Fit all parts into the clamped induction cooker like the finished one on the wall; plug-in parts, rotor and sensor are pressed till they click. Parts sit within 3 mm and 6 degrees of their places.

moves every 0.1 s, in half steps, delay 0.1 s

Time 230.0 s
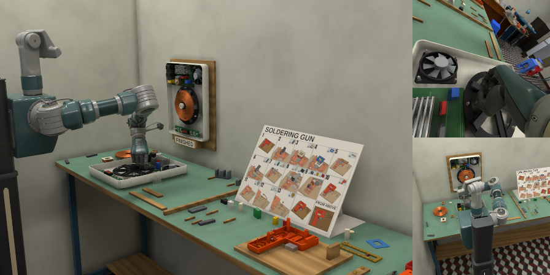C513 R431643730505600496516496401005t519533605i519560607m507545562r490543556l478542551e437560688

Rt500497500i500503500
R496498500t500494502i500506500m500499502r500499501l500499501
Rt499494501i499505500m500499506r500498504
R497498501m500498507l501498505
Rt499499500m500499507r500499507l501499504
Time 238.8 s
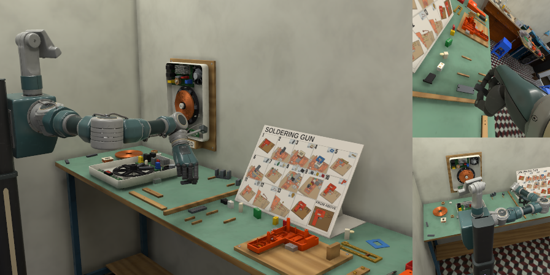C513 R481627635502600500532499405004t518533606i518559608m506545562r490543556l478541551e426569593

R449500604503520499500e551476567
R447502603500520500500
R445500603500524500500e550474584
R441502598500526500500e545466590
R437498597501530498500e538458592
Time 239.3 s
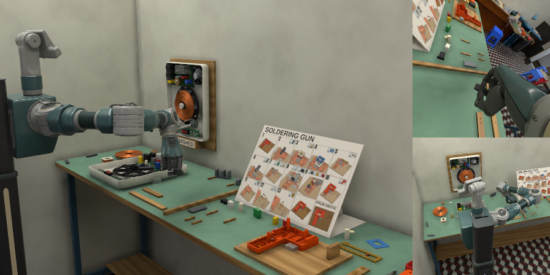C513 R467627661504600499513499401004t518533606i518559608m506545562r490543556l478541551e439562613

R433498595501534498500e532458595
R432500592502536501500e525470595
R430500592502536501500e519474594
R430500592500536500500e513474598
R430500592501538498500e508480594
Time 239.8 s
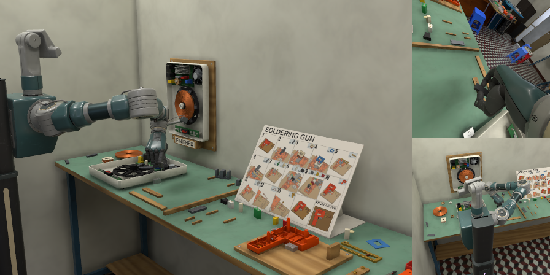C513 R450627685505600498484499401004t518533606i518559608m506545562r490543556l478541551e445553639

R430500592501538498500e505494588
R430500592500538500500e501502586
R432500592500536500500
R431500594501536498500
R430500593503538499500
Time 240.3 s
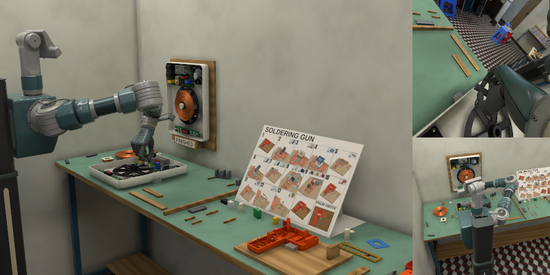C513 R433626708506600495453498412004t518533606i518559608m506545562r490543556l478541551e444553662

R430500592503538499500
R432504592501538498500
R432508592501536498500e478510578
R440524580501532498500e479514567
R456548559503524499500e487536549
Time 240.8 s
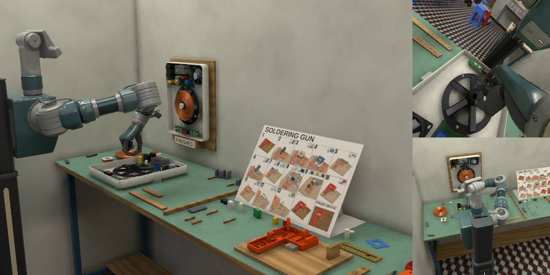C513 R415627732506600492427499431004t518533606i518559608m506545562r490543556l478541551e439555682

R476560533502514501500e496552529
R490552513502506501500t500506498i502492496
R496532505
R497514501
hold
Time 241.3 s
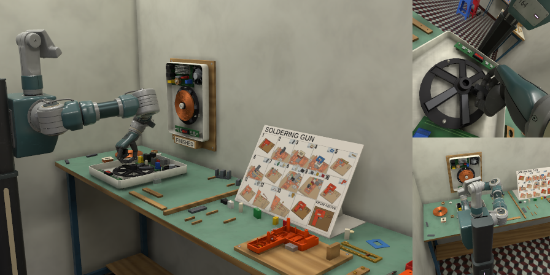C513 R411639738505600492422499438004t517533607i519559608m506545562r490543556l478541551e439563686

hold
hold
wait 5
R497506501496502500500
R496512500492504499500
R496516500492504499500
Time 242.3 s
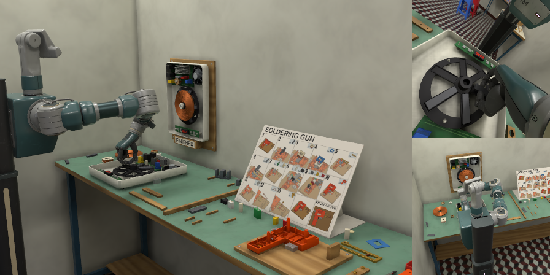C513 R411640738505599491421498439004t517533607i519559608m506545562r490543556l478541551e438564687

R496516500
R497512501498502499500
R497508501
R495504502500500500500
R495504502502500501500
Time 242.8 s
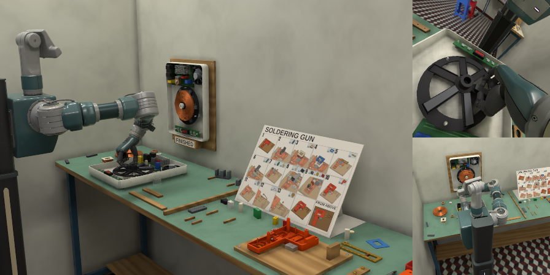C513 R411643738505599488420497440004t517533606i519559608m506545562r490543556l478541551e438566688

R495504502505500504500
R497504501506500505500
hold
hold
Rt500505499i500494497
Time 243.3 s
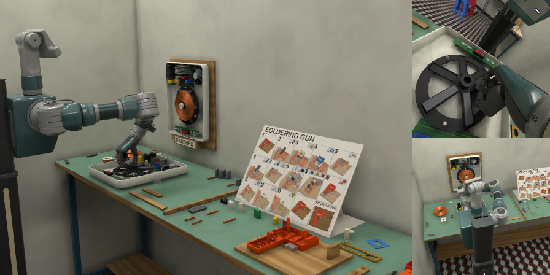C513 R410643738503600491420497440004t518533606i519559608m506545562r490543556l478541551e438566687

Rt500502500i500498499
Rt500499500i500501500
R496502500t500498500
Rt500497500i500502500
Rt500497500i500503500
Rt499494502i499507500m500499502r500499501l500499501
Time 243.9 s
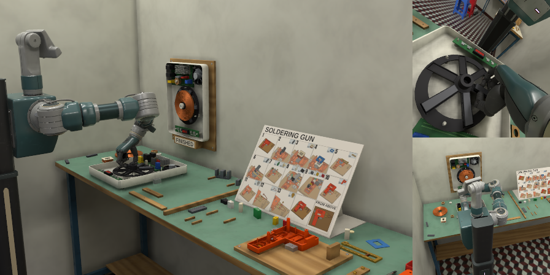C513 R410643738503600491420497440006t518531606i519560608m506545562r490543556l478541551e438567687

Rt499493502m500499506r500497503l501498503
Rt499494501r500498506l500498505
Rt499495501i499501500m500500506r500499504
Rt500499500m500500506r500500503l500500502
R498498499t500502500m500500505r500500502l501500502
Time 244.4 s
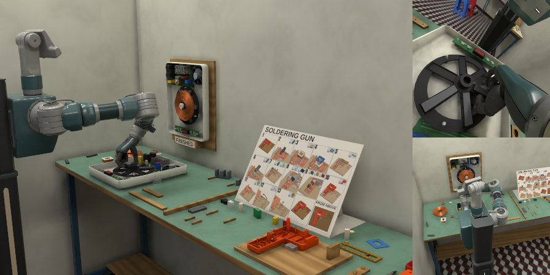C513 R410643738503600491420497440016t517524607i518567608m506544569r490540561l478539556e438567687

Rt501503500m500500504r500500502
Rr500500502
R497498501r500500502l500500502
Rr500500502
Rr500500502l500500502
R498498499
hold
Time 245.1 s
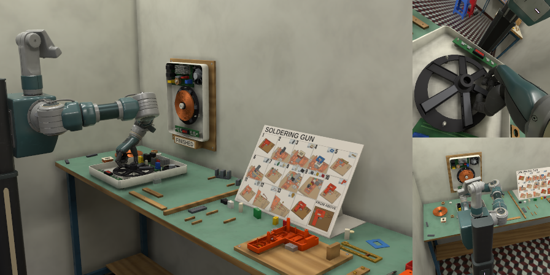C513 R410643738503600491420497440013t518527607i517567608m506544574r490540566l478539559e438566687

R498496499
R497478501
R497456501
R497436501
R496428498
R496438498
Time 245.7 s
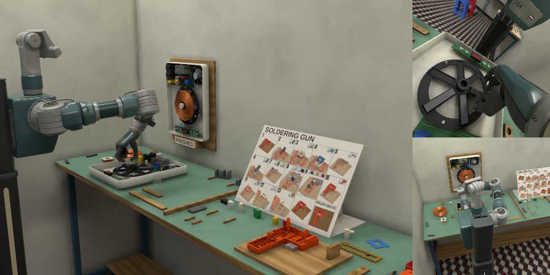C513 R410633738503600491420497440013t518527607i517567608m506544574r490540566l478539560e439560685

R496458500
R497482501
hold
hold
hold
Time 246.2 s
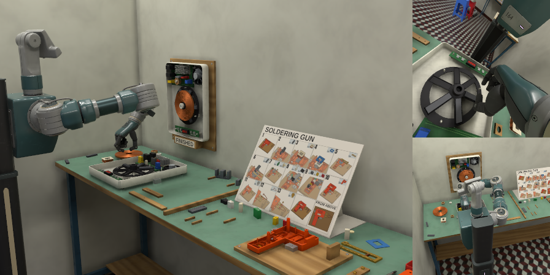C513 R410626738503600491420497440013t518527607i517567608m506544574r490540566l478539560e439557684

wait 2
Rt500498504i499504506
R498498499t500488513i497516515
Rt500473517i497530516
Rt499466512i499532508
Rt499473504i501521501
Rt497486499i501509499
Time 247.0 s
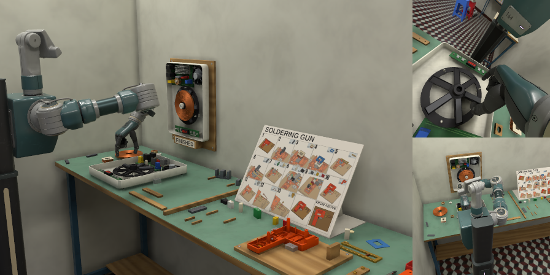C513 R410625738503600491420497440060t517497625i514600625m506544574r490540566l478539560e439557684

hold
hold
R504500506503506499500t500503501i500498501
R515500511504516500500t500508501i500493501
R526500516507526499500t500513501i500488501
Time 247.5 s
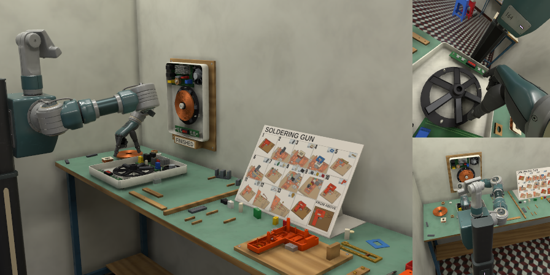C513 R411626739503600492418498443068t515490624i515603625m506544574r490540566l478539560e439558683

R533500519510532498500t500513500i500487500
R536500523511534496500t500501500i500499500
R536500523512534497500t500506500i500494500m500500499r500500499l500500499
R535500524512534497500t500503500i500499500m500499500r500500501l501500500
R536498523512536499500t500509500i500492500m500500499r500500499l500500499
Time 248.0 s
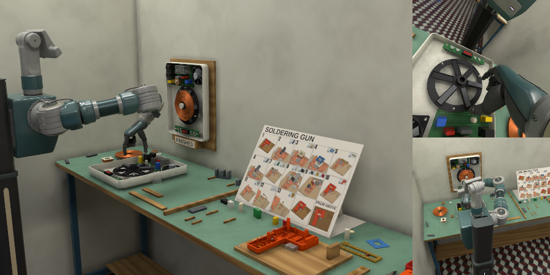C513 R420626744503600500405503469049t515503625i515590626m506544574r490540565l478539559e442559677

R535500524510536498500t500511500i500491500m500500497r500500497l500501498
R536500523511536496500t500501500i500498500m500500501r499500500l500500501e506498483
R534500522512534497500t500496500i500504500m500500501r500500501e506496483
R536498523512534497500m500500502r500500502l500500501e506504481
R536500523512536497500e506506481
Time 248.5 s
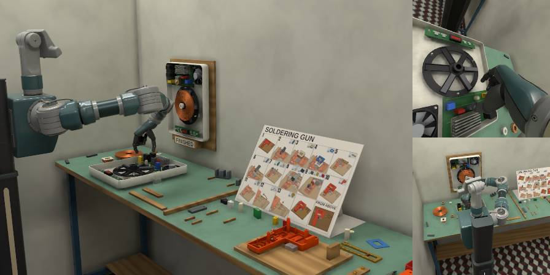C513 R431626751507599508400507501043t515507625i515586626m506543574r490540565l479539560e443559672

R535500524512536497500
R533500524512534497500l501500500
R533500524510534498500
R533500524510536498500
R536500523512536497500
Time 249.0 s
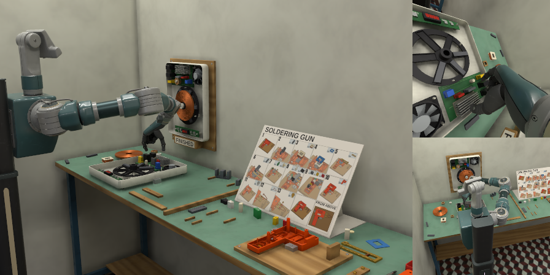C513 R440626758512598514406507533046t515505625i515588626m506544574r490540566l479539559e444559668

R536500523512534497500
R533500524512534497500
R533500524511536496500
R533500524511536496500
R533500524512534497500
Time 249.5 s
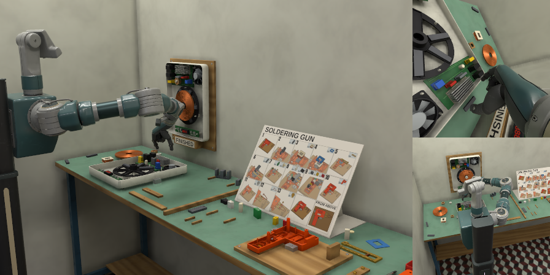C513 R451627764520596519422505562046t515505625i515588626m506544574r490540566l479539559e445559665

R533506524512534497500
R529522519510530498500
R521538516507522499500
R511542509503512497500
R503534503
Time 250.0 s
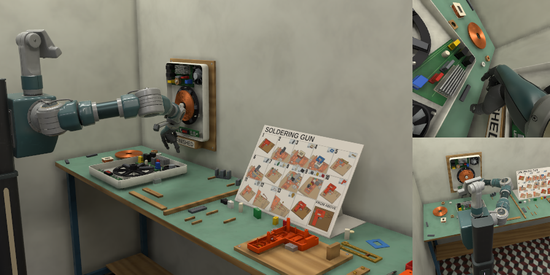C513 R459632769527594520440500580046t515505625i515588626m506544574r490540566l479539559e445561666

R496520500
R496506498500500500500
hold
hold
hold
R498516504
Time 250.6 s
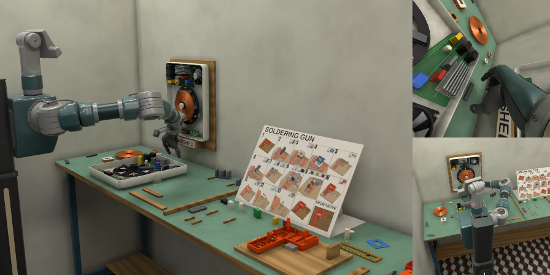C513 R459636769527594520441500580046t515505625i515588626m506544574r490540566l479539559e445563667

R499534506
R499548508500502500500
R498544505
R497534501
R497520501
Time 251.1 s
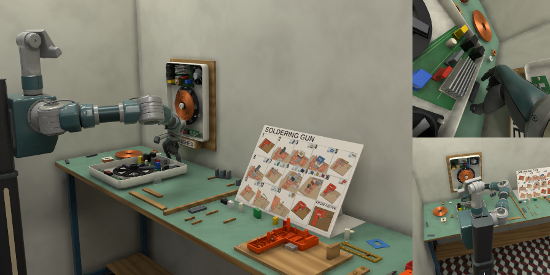C513 R459645771527594520441500581046t515505625i515588626m506544574r490540566l479539559e445569669

R497508501
hold
hold
Rt500506500i500495500m500500499r500500499l500500499
Rt501511500i501490500m500500497r500500497l500500497
Ri501489500
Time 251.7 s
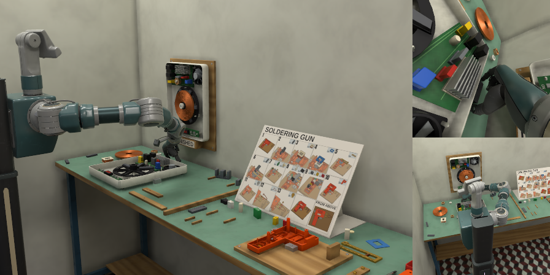C513 R459647771528594520441500581045t515505624i515587626m506544574r490540565l479539559e445569670

Rt501511500i501490500m500500497r500500497
Rt501510499i501491499m500500497r500500497l501501498
Rm500500497l501501498
Ri501492499m500500497r500500497l501501498
Rt502509499i501491499m500500497r500500497l500500498
Rt502509500m500500497l500500498
hold
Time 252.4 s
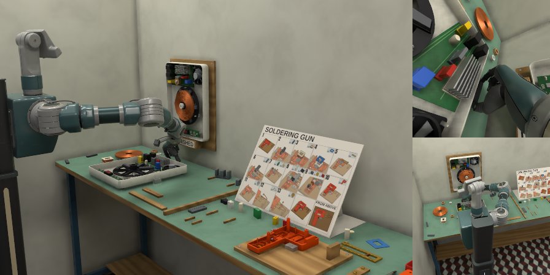C513 R459647771528594520441500581035t514512624i515581625m506544566r490540558l479540553e445569670

Rt502510500i501491500m500500497r500501498l500501498
hold
hold
R509500484m500501499r499501499
R521498468
R531498455
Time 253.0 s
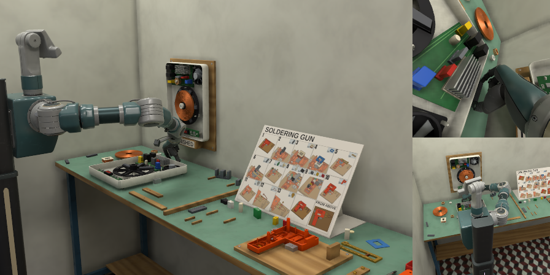C513 R461646769528594520441500581035t515513625i515581626m506544563r490541557l478541551e446570667

R533500451t501508499r500502499
R535500450
R535500450
R535500450
R535500450
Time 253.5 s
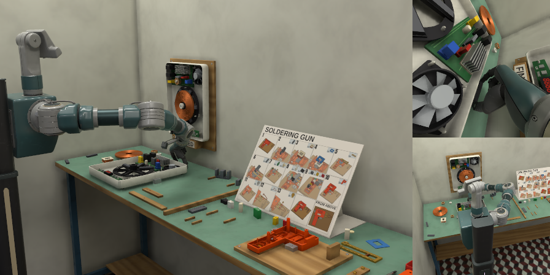C513 R470646757527594520441499581035t515513624i515581626m506545563r490543556l478541551e447572656

R535500450
R535500452
R535500452
R535500452
R535500450
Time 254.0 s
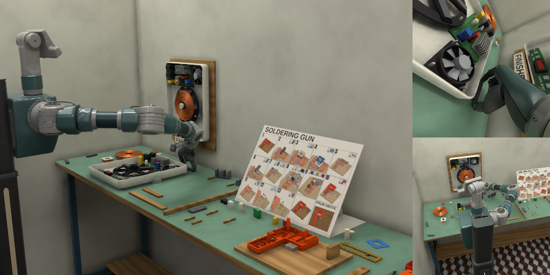C513 R480646744527594520441499581035t515513624i515581626m506545563r490543556l478541551e447574648

R535500450
R532500449
R526500446
R513500442
R500500441
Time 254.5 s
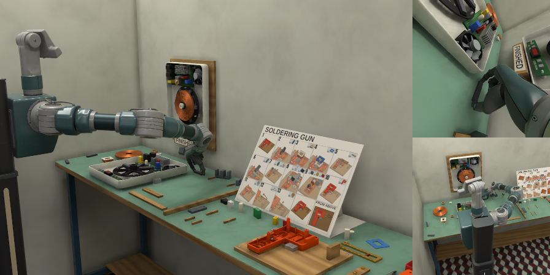C513 R489646730527594521441499581035t515513624i515581626m506545563r490543556l478541551e447575639

R482500443
R469500447
R460500452e486486443
R455500454
R453500457
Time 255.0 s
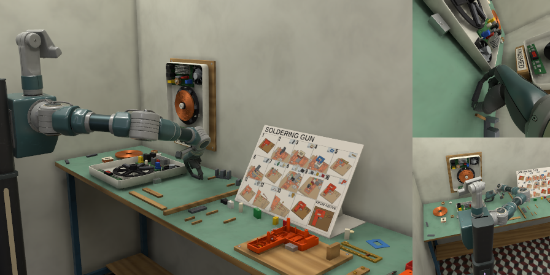C513 R483646716528594521441499581035t515513624i515581626m506545563r490543556l478541551e443572624

R453500457
R453500457
R453500457
R461500465
R470500474
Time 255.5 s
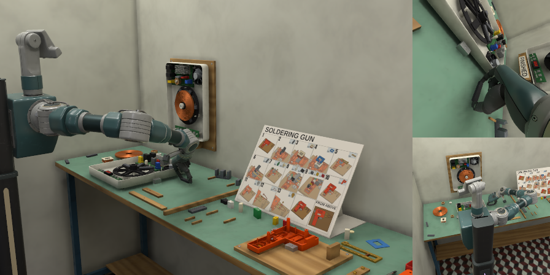C513 R472646705528594521441499581035t515513624i515581626m506545563r490543556l478541551e438571610

R482500487
R491500496
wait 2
Rt500504500i500495500
Rt500501500i500501500
Rt500499500
Rt500498500i500502500
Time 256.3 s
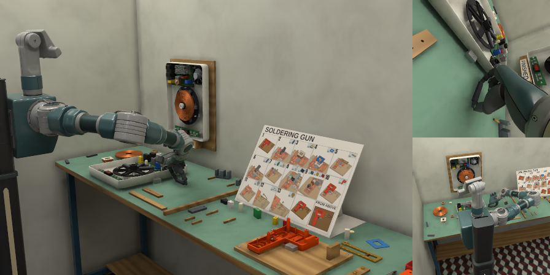C513 R469646702527594520441499581037t514511624i515582626m506545563r490543556l478541551e437571608

Rt500497500i500502500
Rt500497500i500503500
Rt501494500i501507500m500499504r500498504l500499502
Ri501507500m500498507r500499504l500498505
Rt502495500i501506499m500498507r500498507l500499504
Rt501496500i500504499m500500506
Rt502497500i500502500m500501505r500500503l500500502
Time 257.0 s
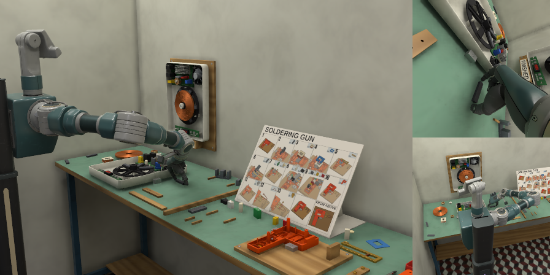C513 R469646702527594520441499581046t514505624i515590625m506542570r490541561l478540555e437571608

R498498499i500498500r500500502
Rt502499500r500500502
Rt501500500r500500502l501500502
Rr500500502
Rt501501500
Rl500500501
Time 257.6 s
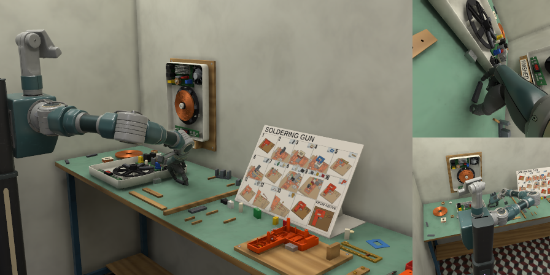C513 R470646702527594520441500581047t516504624i515588625m506544574r490541566l479539559e437571608

Rt500502500l500499501
hold
R497486501
R497462501t500502500
R497434501
R496416500
R496420500
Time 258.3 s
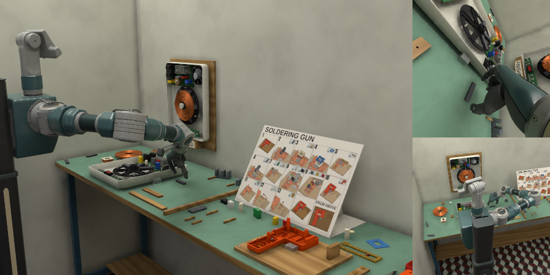C513 R469635702527594520441499581045t515506624i515588625m506544574r490541566l478539560e435568605

R497438501
R498466499
R498486499
R497496501
hold
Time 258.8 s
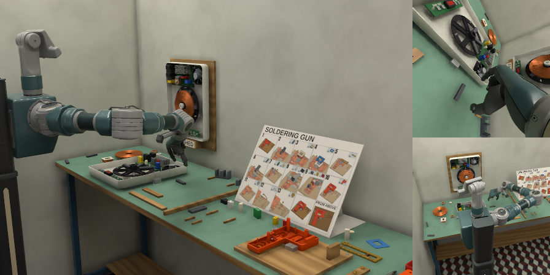C513 R470626702527594520441499581045t515506624i515588625m506544574r490541566l478539560e435567604

hold
hold
hold
Rt500498501i500502501
Rt499492501i499508501
Rt500486500i500514500
Rt500485498i500514498
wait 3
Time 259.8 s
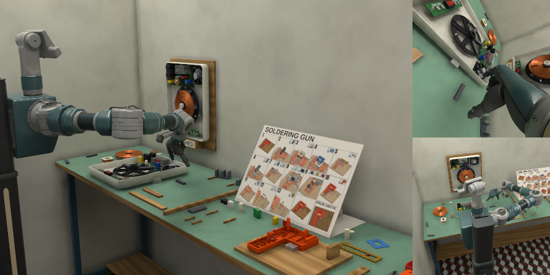C513 R470626702527594520441499581070t515489623i515605624m506544574r490541566l478539560e435567605

Rt500499500
Rt500507501i500498501
R497498501498492499500t500513502i500492502
R497500503496484500500t500515500i500489502
R496500505493474501500t500512495i500488501e515488526
R496502505493468501500t500510490i500489495
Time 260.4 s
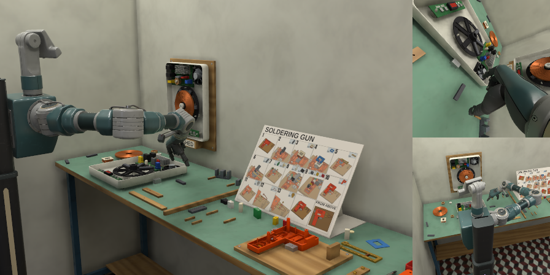C513 R469626702525594521435501576052t515502624i515596626m506544574r490541566l478539560e436566608

R498500505491464500500t501511484i500490491
R498504505491464500500t501510487i500490484
R498502505491464500500t501512491i501490486
R498502505490464502500t501511496i501490491
R496500505490464502500t500506499i501490497
